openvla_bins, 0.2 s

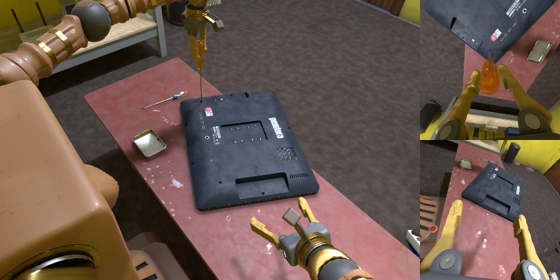R 148 160 700, -28 -30 91, 92 -34 17, 100. L -36 -285 1049, 2 66 75, -43 68 -59, 31. Camera 846, -1 -68 -74

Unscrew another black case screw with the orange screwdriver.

128 128 128 128 128 128 255 128 128 128 126 71 64 56
